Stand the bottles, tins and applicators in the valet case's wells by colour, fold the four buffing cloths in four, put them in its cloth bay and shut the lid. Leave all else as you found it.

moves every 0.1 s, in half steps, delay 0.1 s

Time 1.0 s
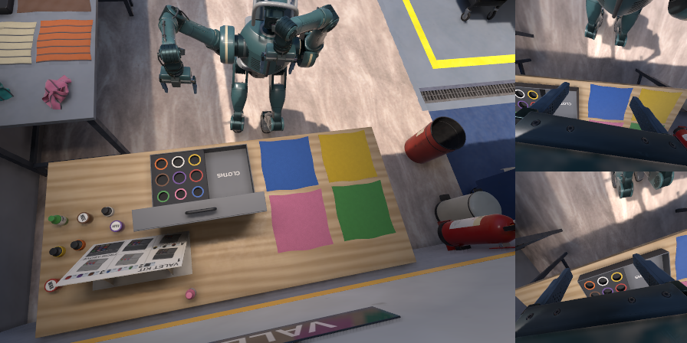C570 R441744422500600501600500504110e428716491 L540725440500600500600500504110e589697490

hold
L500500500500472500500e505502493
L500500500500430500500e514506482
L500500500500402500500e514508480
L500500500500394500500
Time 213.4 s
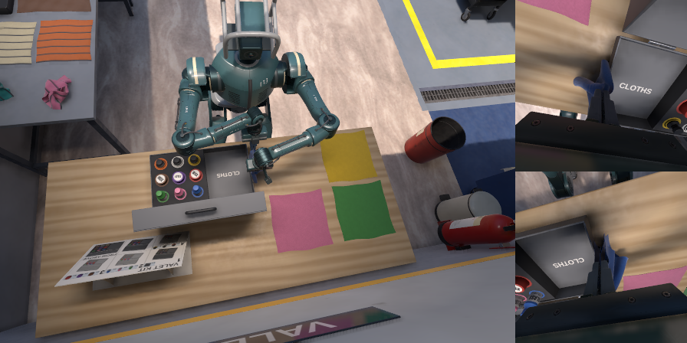C570 R518786378504597476598500518002e448732357 L524786352499599512402501483002e589728382

B495480500
B496485500
B498489501
hold
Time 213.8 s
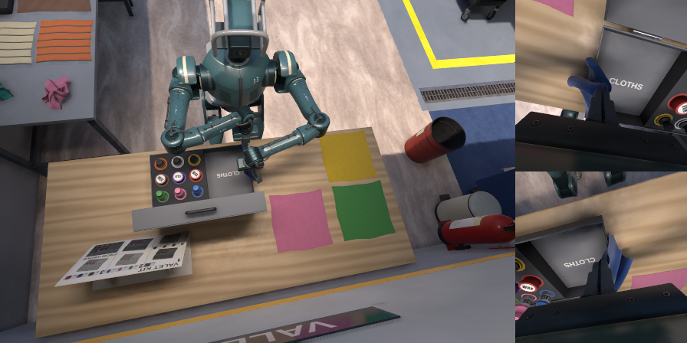C570 R510786379504597476598500518002e441732358 L516786353499599512402501482002e582728382

hold
hold
hold
hold
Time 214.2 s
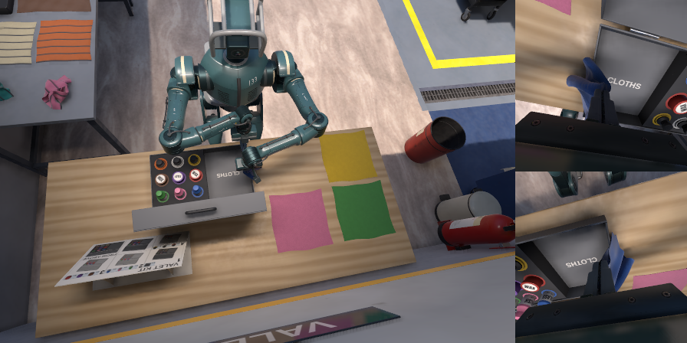C570 R510786379504597476598500518002e441732358 L515786353499599512402501482002e582728382

hold
R494506499 L494506499
R488512497 L488512497
R479520494 L479520494
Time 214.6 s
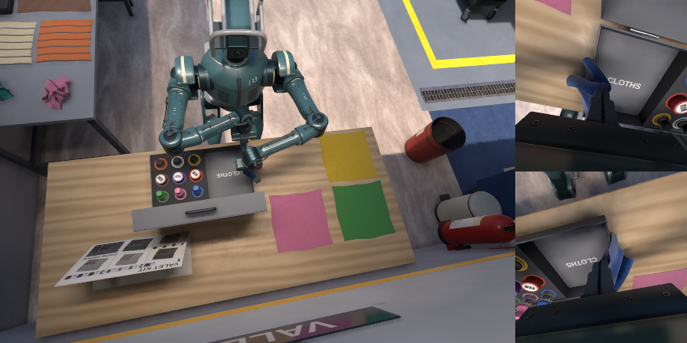C570 R509787379504597476598501518002e439733357 L514787353499599512402501482002e580729382

R473526493 L473526493
R471528493 L471530493
R469528494 L471530493
R469528494 L469528494
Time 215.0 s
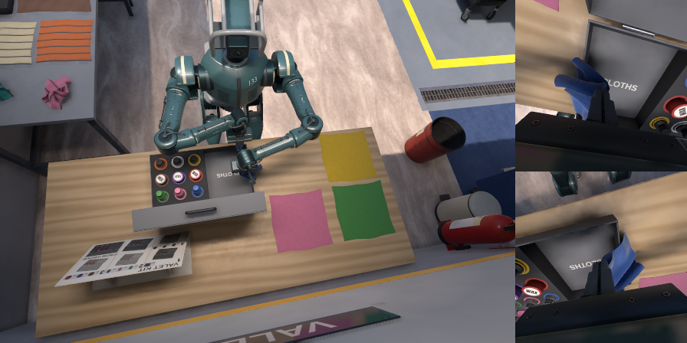C570 R504792377504597477598500518002e433736358 L509792351499599512402501482002e575732380

R469528494 L469526494
R467526494 L467524492
R467524492 L467524492
R467522492500500498500 L467524494500500498500
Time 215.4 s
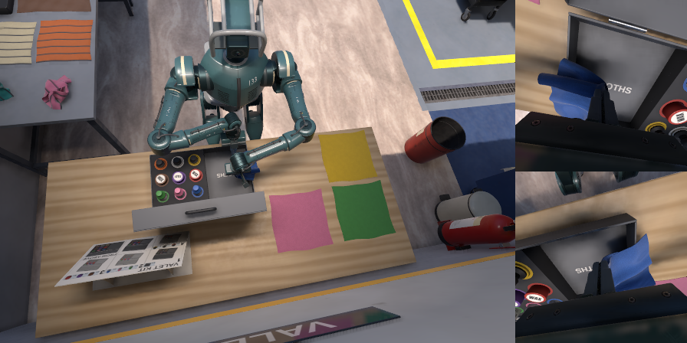C570 R497798376504597477598500518002e425739359 L502798350499599512402501482002e568736378

R467522492 L467522492
R465522492 L467522492e461508495
R467522492 L467524494e461510495
R467524494 L467524494500500498500e459510497
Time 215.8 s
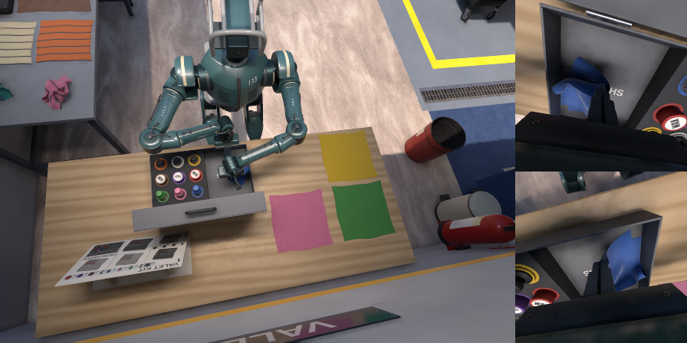C570 R490802374505597477598499518002e416742362 L495803348500599512402502482002e560738377

R469526496500500498500 L469526494
R471528495 L471528493
R471530495 L473530495
R473532495502500498500 L473530495500500498500
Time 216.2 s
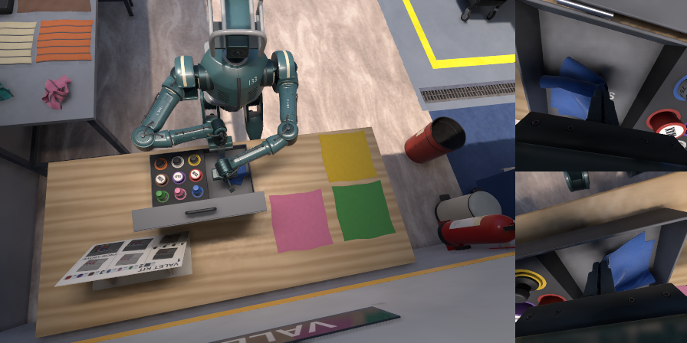C570 R483808373506597477598498518002e408745365 L489808347501599512402503483002e552742377

R473530495 L475528495
R479522494 L479524496
R486514498 L488516497
R494508499 L494508499
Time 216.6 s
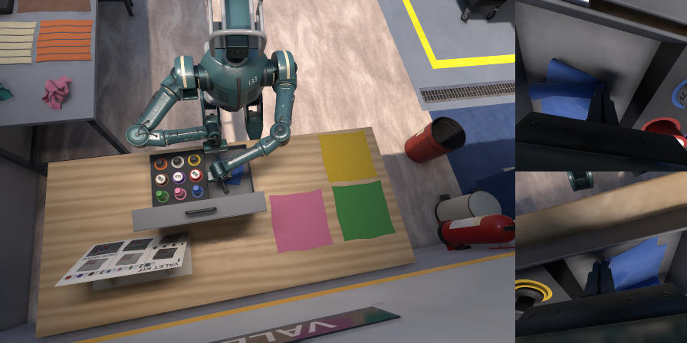C570 R478814372507597477598497518002e402748368 L484814346502599512402504483002e546745377

hold
hold
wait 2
R500500500500500500522 L500500500502500498522
hold
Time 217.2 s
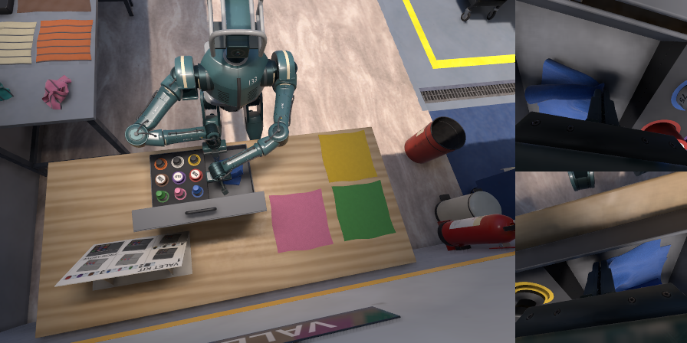C570 R478814372507597477598497518002e402748369 L483814346502599512402504483002e545745377

L500500500500500500500
hold
L500500500
hold
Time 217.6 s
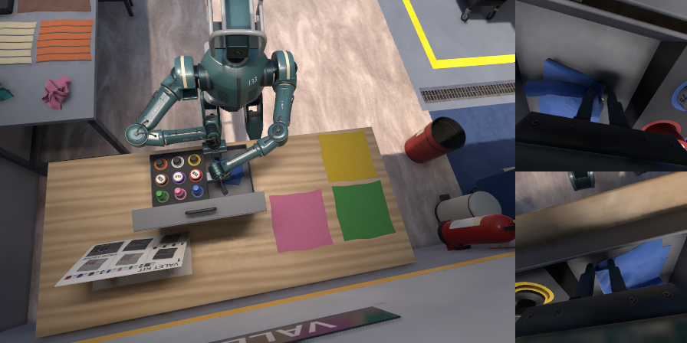C570 R478814372507597477598497518024e402748369 L484814346503599512402505483024e545745377

R498492500 L498492500
R496478498e494480501 L496478498
R496464498 L494464499
R496456500 L496458502
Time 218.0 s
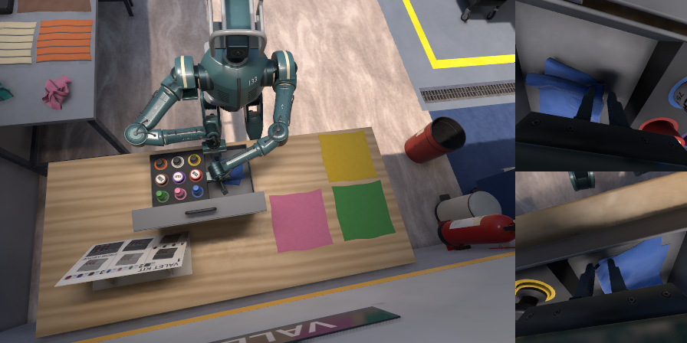C570 R477811372507597477598497518024e401745369 L483811346503599512402505483024e545743377

R498450500 L500452504e508468497
R500446502e498480500 L509446505e514464498
R502444504500498500500e502466500 L517438508500496500500e526460499
R504442503500494500500 L527434511500492500500
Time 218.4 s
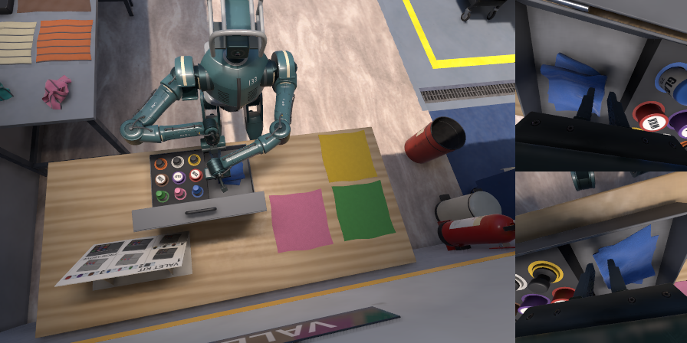C570 R477801372507597477598497519024e400739369 L484801347503599512402505482024e548736377

R506454501500492500500 L527446509
R502480502 L515476504
R500496500 L502494500
hold
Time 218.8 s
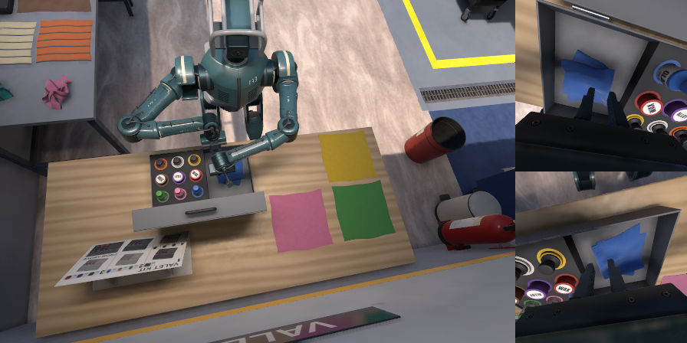C570 R478793373508597478597497522024e400735369 L488792348502599512402505479024e553732377

hold
L500500502500498500500
hold
R502500498
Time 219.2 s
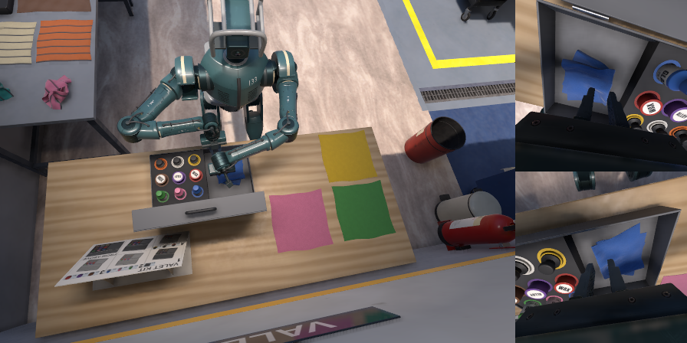C570 R478793373508597478597497522024e400735369 L488792348502599512402505478024e553732377

hold
hold
hold
R494496499502488502500 L516500502500488500500
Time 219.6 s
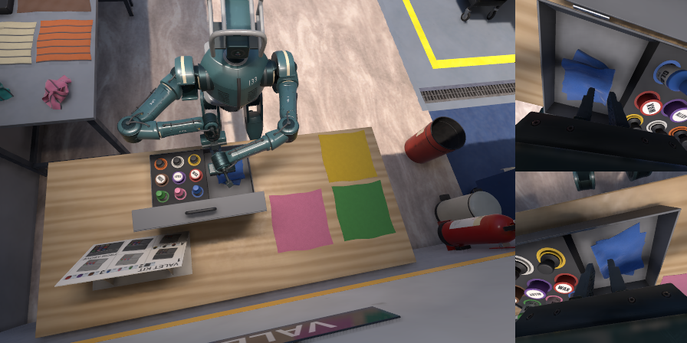C570 R478793372508597478597497522024e400735369 L488792348502599512403505478024e553732377

R486490498502474504500 L535500506500474498500
R483486496503468506500 L545500509498466498500
R486486498503466506500 L543500509498466498500
R485486496503466506500 L543500509498468498500
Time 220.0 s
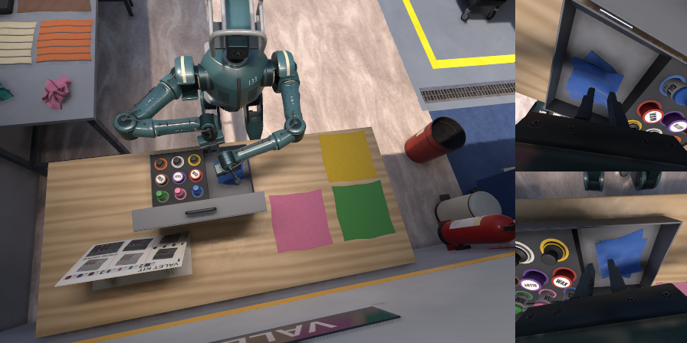C570 R475791372509598481591500542024e396734372 L496792350501599511409505458024e562732377

R483486496503468506500 L543500507498468498500e547488508
R483488496503468506500 L543500507498466498500e543486509
R485488496503466506500 L541500507498466498500
R489490495503464506500 L535504510500468498500
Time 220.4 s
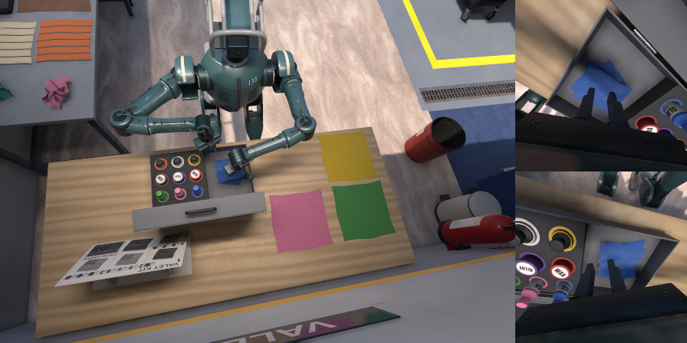C570 R472788371509599486577502563024e392733376 L505792352500600509422505437024e572730379

R489492493503464506500 L529506511500468498500
R491494493503464506500 L519508510498468498500
R493494493502468504500 L511510509498468498500
R495494495502468504500e498490504 L505514511498466498500
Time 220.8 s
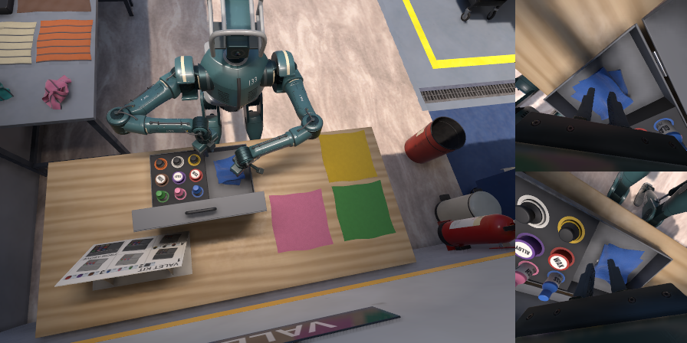C570 R470786370509599490559503581024e390733377 L509794354500600507439505421024e578729381

R495496493501468506500 L502516514498464498500e504496502
R497496492501466506500 L497518512498462498500e502492502
R497498492503466506500 L495518513498464498500e500498500
R497500492503464506500 L495518513498466498500e500502500
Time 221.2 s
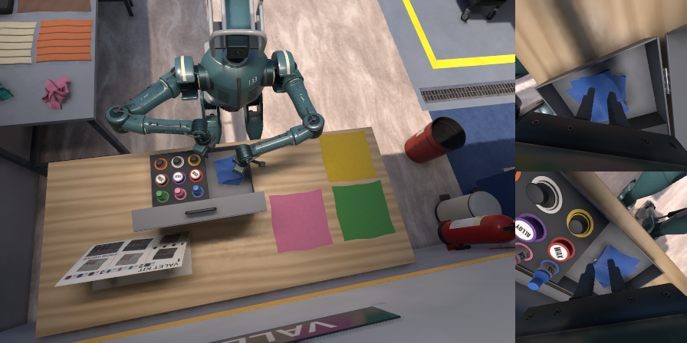C570 R469786368507600493537503593024e390731377 L509798356500600505463504407024e578729381

R497498490503466506500 L495516513498466498500
R497498492503468506500 L495518513498464498500
R499498492503470506500 L495518513500464498500
R499498492502470504500 L497518510500468498500
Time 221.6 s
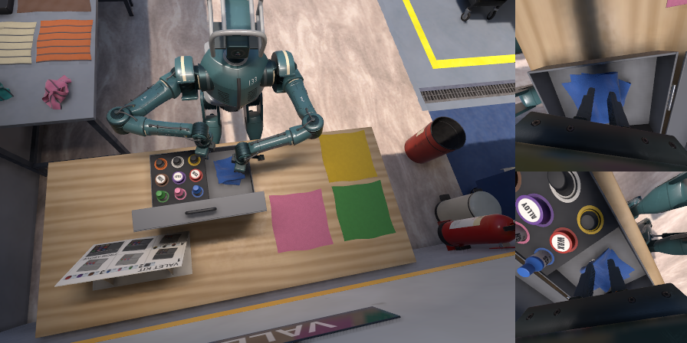C570 R469785366504600497514502599024e392731376 L508801359500600503488503401024e578730381

R499498494502474504500 L495516511498472498500
R497500494500478504500 L495516511498476500500
R497500494500478504500 L497520508498478500500
R499500494502476504500 L497538506500482500500
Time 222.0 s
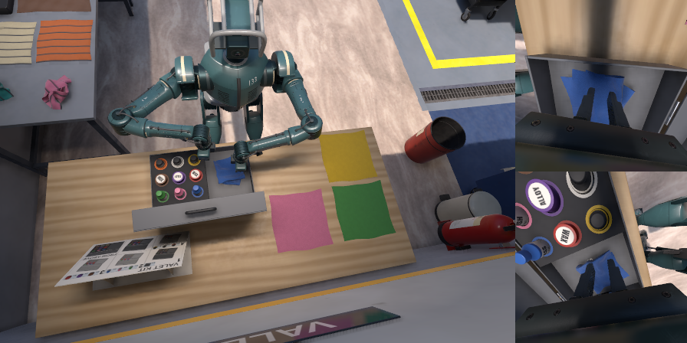C570 R468785365502600499495501600024e393732375 L508805361501600501507501400024e577731381

R499498494502476504500 L493556507500488498500e487524493
R500500496502484502500 L493558505500492498500e485522494
R500500498500492502500 L495548505500492500500
L496534502500494500500
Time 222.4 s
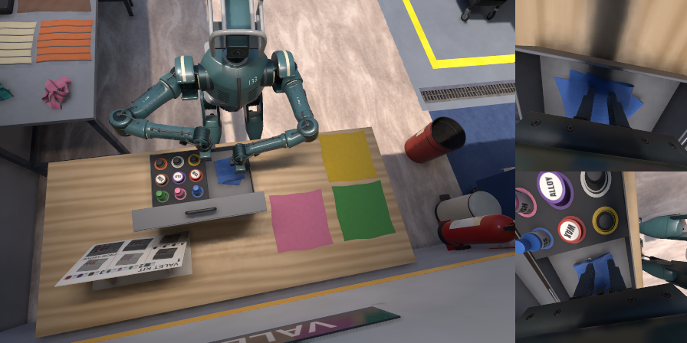C570 R468785364500600500483500599024e394732374 L506816362501600502515501401024e574736379

L498524502498496500500
hold
L500510500
hold
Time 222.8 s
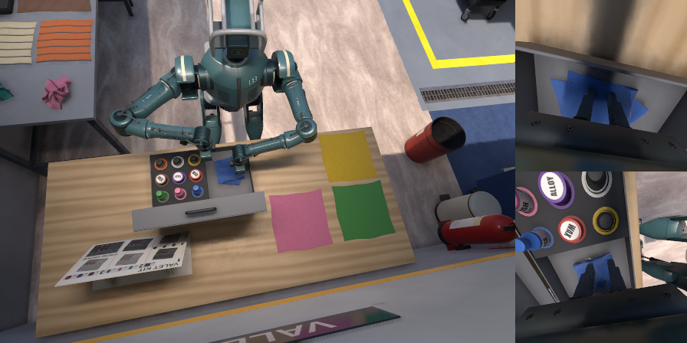C570 R468785364500600500483500599024e394731374 L506818363501600501516500401024e574737379

hold
L500506500
L500502500
L503502494
L507502487
L508502483
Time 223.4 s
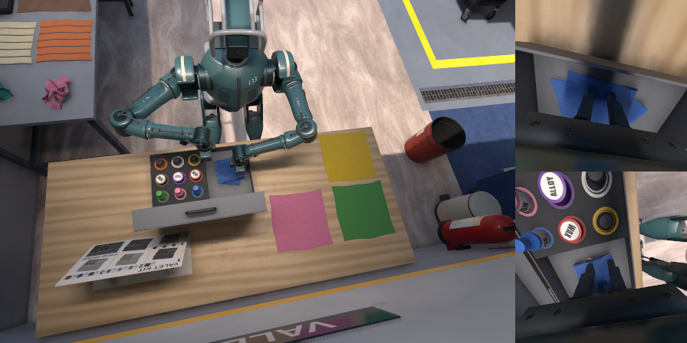C570 R468785364500600500483500599024e394731374 L506818362501600501516501401024e574737379

L510504481
L510502479
L510502479
L510504481
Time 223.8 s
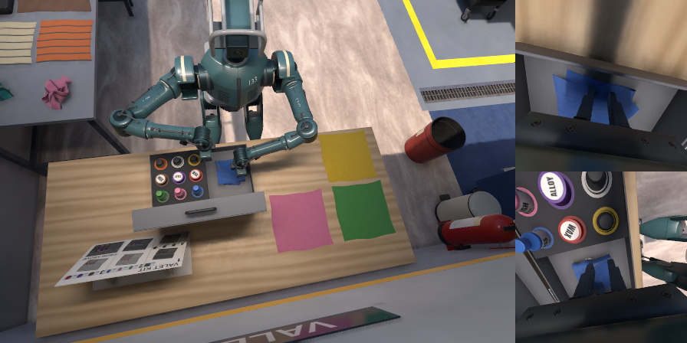C570 R468785364500600500483500599024e394731374 L508818358501600501516501401024e575738379

L510502483
hold
hold
hold
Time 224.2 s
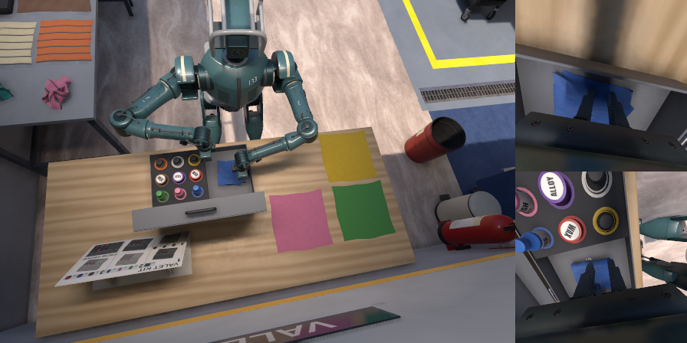C570 R468785364500600500483500599024e394731374 L509818356501600501517501401024e575738379

hold
L504500498
L502486498
L502468498
L502444502e509462505
L505428507500500500532
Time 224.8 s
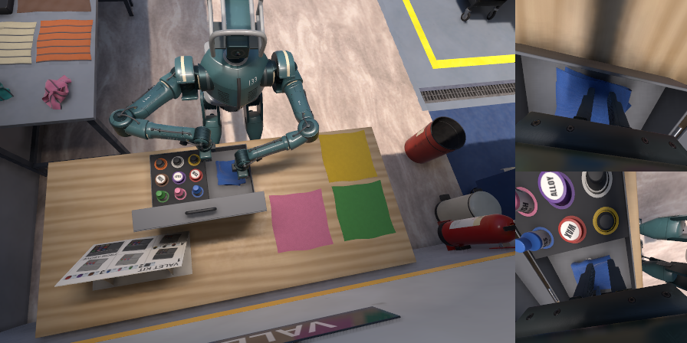C570 R468785364500600500483500599024e394731374 L509812356501600501517501401024e576734380

L510422515
L515424522
L519426528500500502500
L520432530
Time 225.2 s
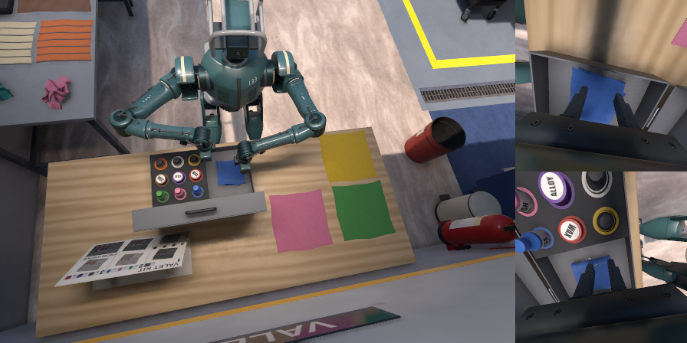C570 R468785364500600500483500599024e394732374 L512795360500600501517500401057e582726383

L517448524e524466517
L510466515500500500500
L505484507
hold
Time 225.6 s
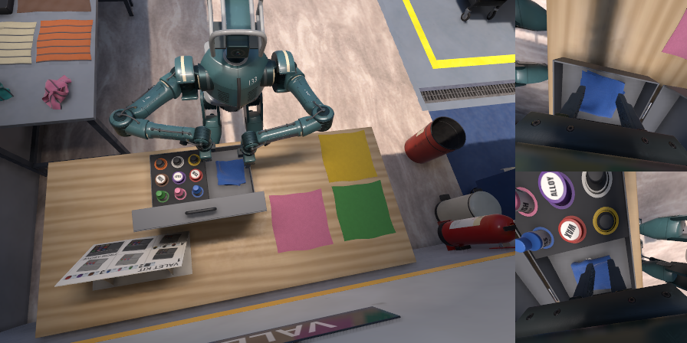C570 R468785364500600500483500599024e394731374 L515787364500600500517500401056e586720386

hold
hold
L500500500 B500501500
B501504499
B502507498
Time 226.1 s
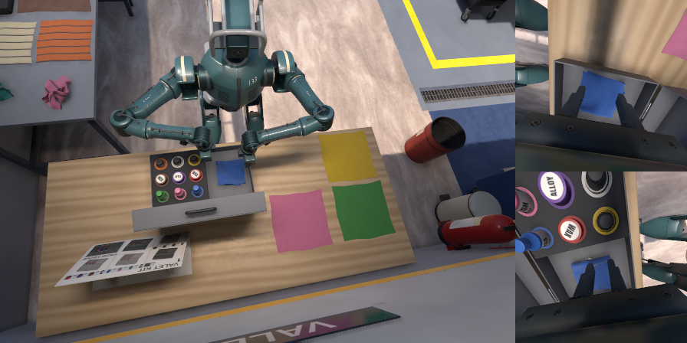C570 R469785364500600500483500599024e394731374 L515787364500600500517500401056e586720386

B502511498
B503515497
B504519496
R500500500 B505522495
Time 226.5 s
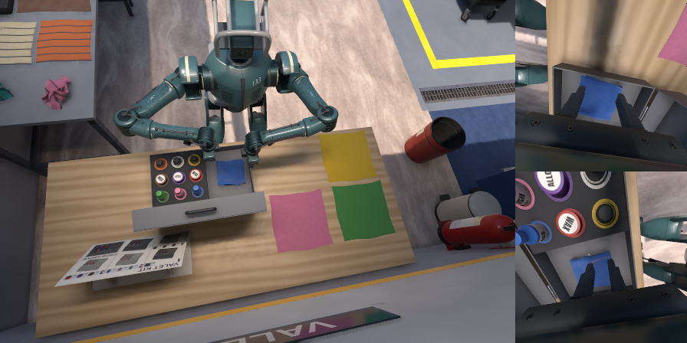C570 R474785364500600500484500599024e400731375 L521787363500600500516500401056e592720385

B505525495
B506528495
B506531494
B507533493
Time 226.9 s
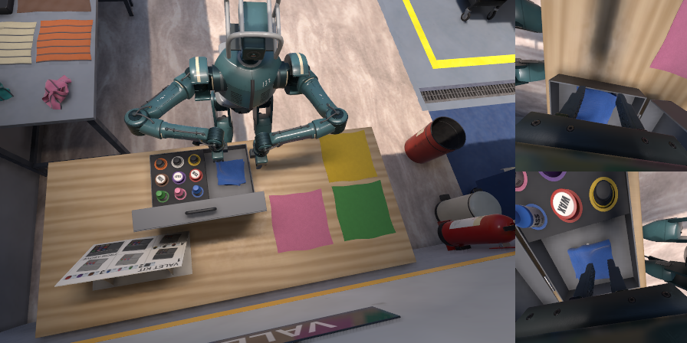C570 R484785364500600500485500599024e410731376 L531787362500600500514500401056e602720383

B507535492
B508536492
B508538492
B509539492
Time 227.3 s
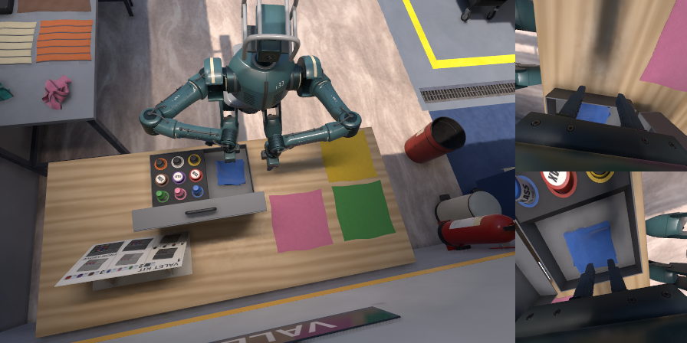C570 R498785364500600500488500599024e424731377 L544787361500600500512500401056e616720380

B509540492
B508540492
B508539492
B508539492
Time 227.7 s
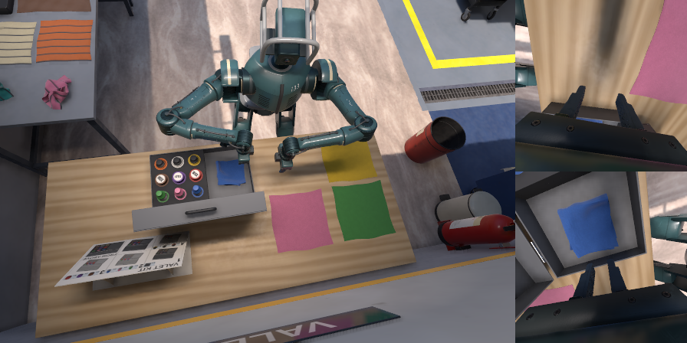C570 R513785363500600500490500600024e439731378 L559787359500600500509500400056e632720376

B508538492
B508537492
B508535493
B507533493
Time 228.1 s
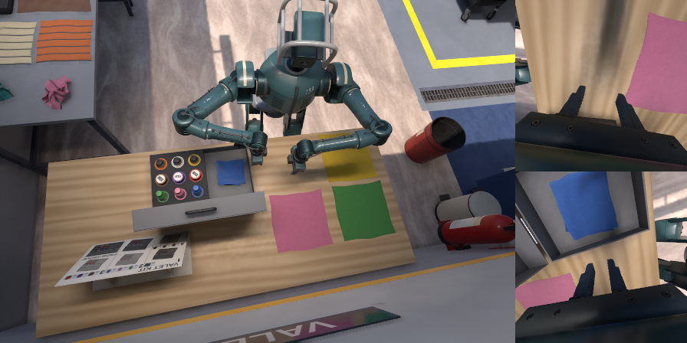C570 R527785362500600500492500600024e454731379 L573787357500600500507500400056e646720372

B506531494
B506528494
B505525495
B505522495
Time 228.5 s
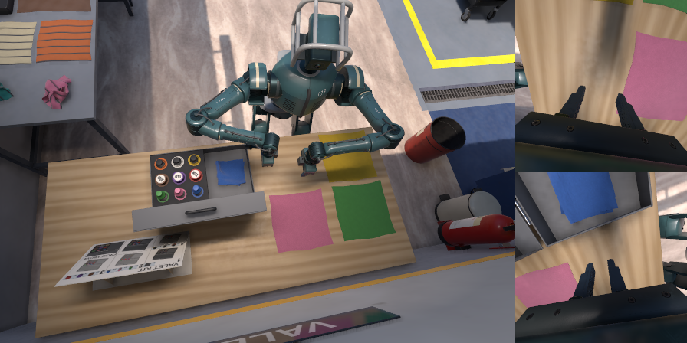C570 R537785361500600500494500600024e465731379 L584787355500600500505500400056e657720369

B504518496
B503515497
B502511498
B502508498
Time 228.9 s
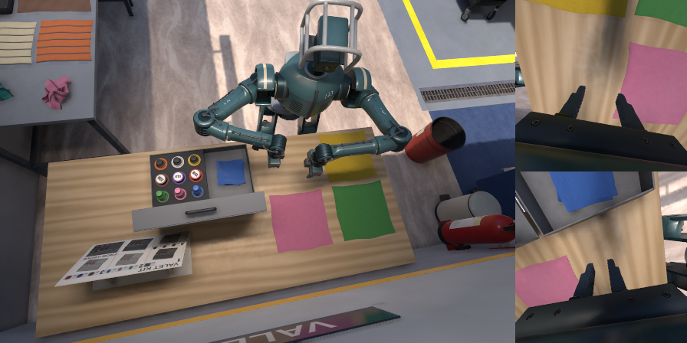C570 R543785360500600500495500600024e471731379 L590787354500600500504500400056e663720367

hold
hold
hold
hold
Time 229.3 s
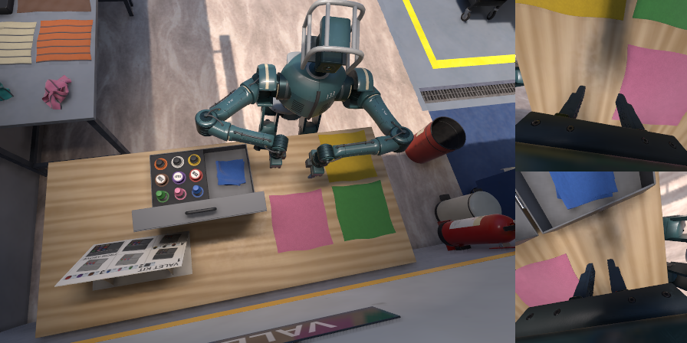C570 R544785360500600500495500600024e471731379 L590787354500600500504500400056e663720367

hold
R510502487500498500500 L507502487500498500500
R521504469500496500532 L513504474
R532508450500492500500 L523508457500496500500
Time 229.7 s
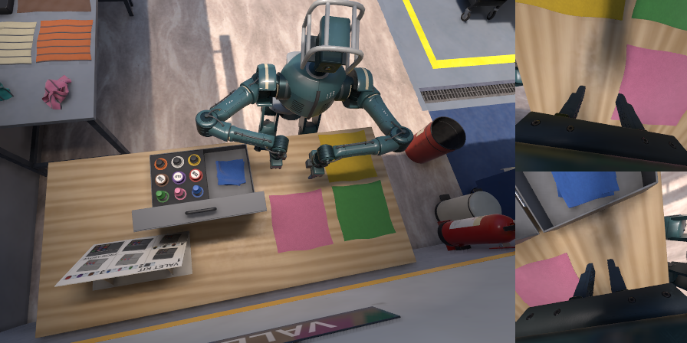C570 R546785357500600500494500600025e474732377 L591787351500600500505500400056e664721367

R541510437500490500500 L530510448500494500500
R544512432500490500500 L533512442500494500500
R544512430500490500500 L531512440498494500500
R538512427498492500500 L531510442498494500500
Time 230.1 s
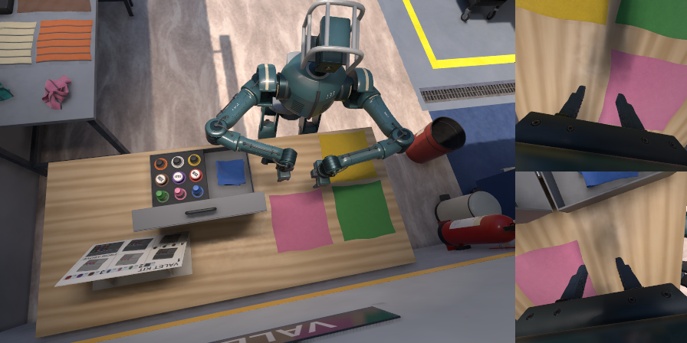C570 R555788343500600501487499599056e484733368 L598790339500600500509500400056e667724367

R531514426498494498500e549502472 L531510442500492500500e506506501
R523516423498496498500 L531510442500492500500e502506500
R515516420 L529512442498494500500e496508497
R511518420500498500500 L527518442500496498500
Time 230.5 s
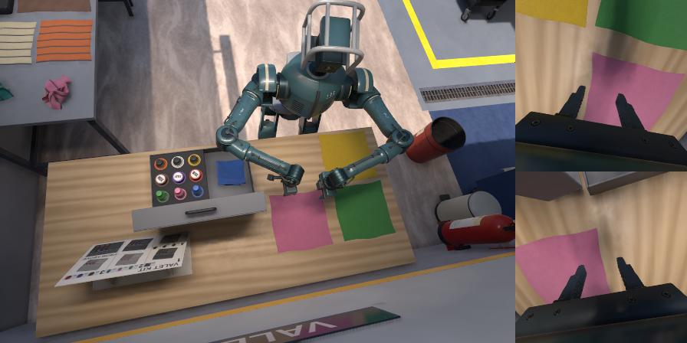C570 R560791327500600500483500599056e494734363 L604792327500600500514500401056e667726367

R509520420 L523522443500496498500
R506522419 L517528444
R507524421 L514534446500498500500
R505530425 L510540446
